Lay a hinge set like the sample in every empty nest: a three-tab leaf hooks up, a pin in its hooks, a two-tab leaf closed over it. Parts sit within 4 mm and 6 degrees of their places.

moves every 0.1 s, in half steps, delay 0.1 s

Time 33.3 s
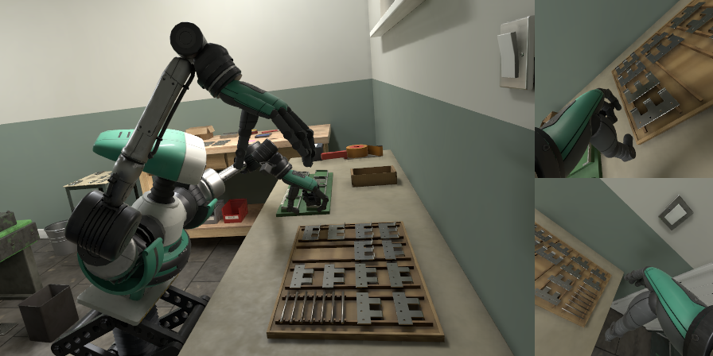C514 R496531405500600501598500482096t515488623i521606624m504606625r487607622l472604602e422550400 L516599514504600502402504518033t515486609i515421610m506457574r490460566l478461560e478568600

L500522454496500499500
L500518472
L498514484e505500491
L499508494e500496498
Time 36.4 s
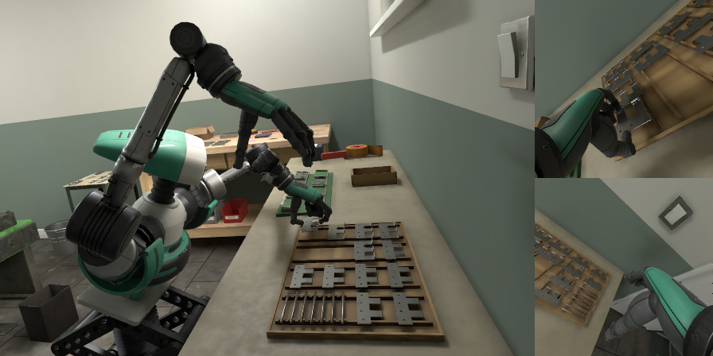C514 R496531405500600501598500482096t515488623i521606624m504606625r487607622l472604602e423550400 L517602507505600500402505518025t516481607i516425607m506457568r490460561l479461555e480569596

L517486601502500500500e454516579
L518496609e447526580
L518496609504500501500m500499499r499499499l500499499
L518498607
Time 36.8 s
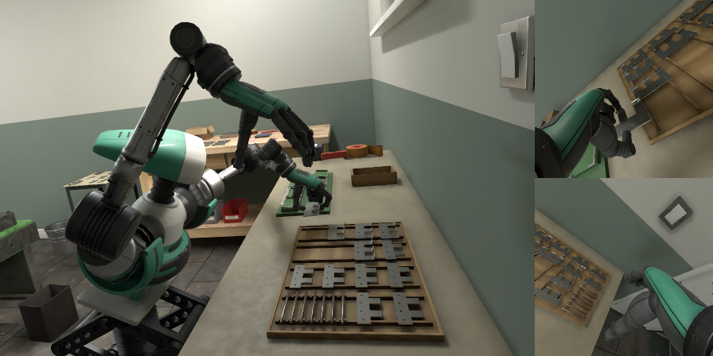C514 R496531405500600501598500482096t515488623i521606624m504606625r487607622l472604602e422550400 L520598530505600501402504518025t516481607i517425607m506457565r490459559l479460553e467573616

L520498608504498501500
L520498609
L518498609504498501500
L518498607
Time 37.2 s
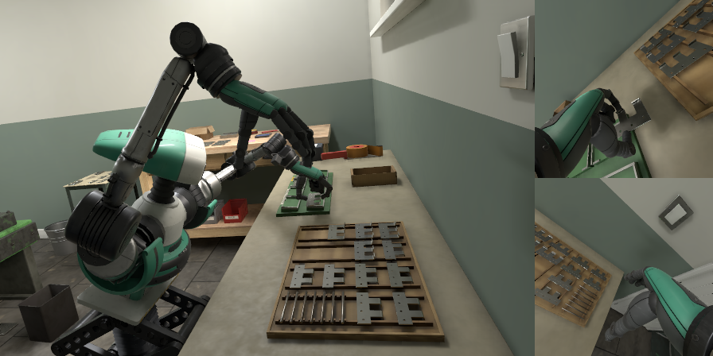C514 R496531405500600501598500482096t515488623i521606624m504606625r487607622l472604602e422550400 L524598554504600503402504517026t516481607i517425607m506456565r490459558l478459552e455580627

L520498608504500501500
L520498609504500501500
L518500607504498501500
L518504597
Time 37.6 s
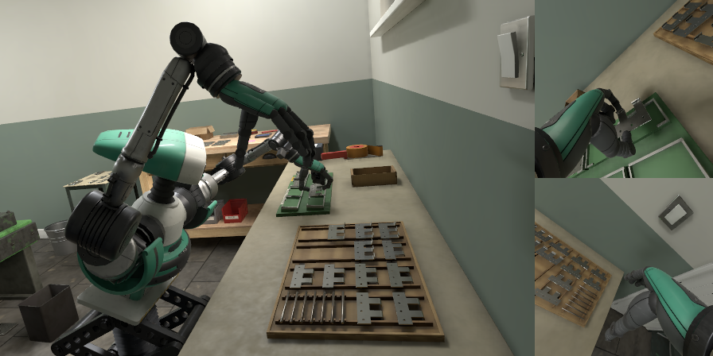C514 R496531405500600501598500482096t515488623i521606624m504606625r487607622l472604602e422550400 L527598574503600505402503517026t516481607i517425607m506456565r490459558l478459552e446583632

L516506583504498499500
L512510566
L508514549
L506514533502500500500
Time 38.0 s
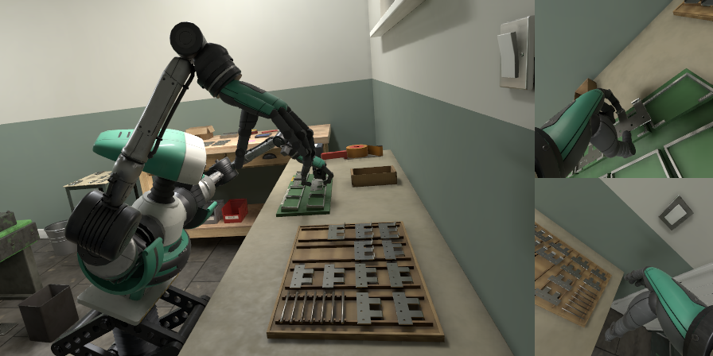C514 R496531405500600501598500482096t515488623i521606624m504606625r487607622l472604602e422550400 L531600594504600507401502516026t516481607i517425607m506456565r490459558l478459552e438586635

L503510521
L501504510502500500500
hold
hold
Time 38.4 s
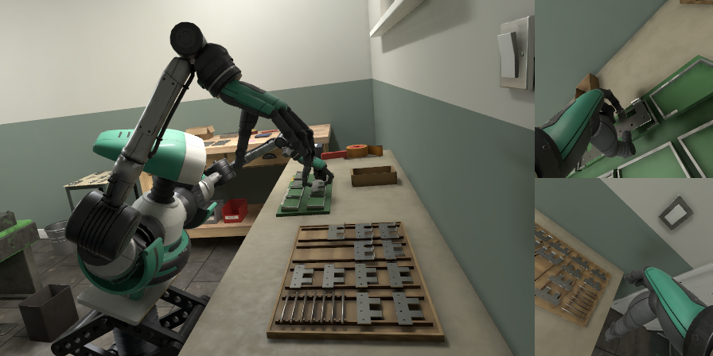C514 R496531405500600501598500482096t515488623i521606624m504606625r487607622l472604602e422550400 L531602598503600508401502516026t516481607i517425607m506456565r490459558l478459552e437587635

L500504502488498502500
L499512506477498505500
L499514506481498504500
L500512502
